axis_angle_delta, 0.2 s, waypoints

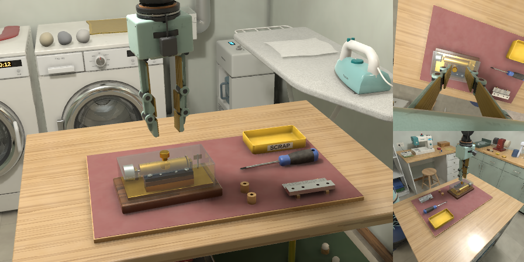R 617 -516 179, -1 -1 -100, -98 -18 1, 46. Camera 755 580 652, -17 -90 -41, -98 20 -3

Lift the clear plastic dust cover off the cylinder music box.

position: 1.0 1.4 -1.3; rotation: 0.18 -0.09 -0.98 5.6
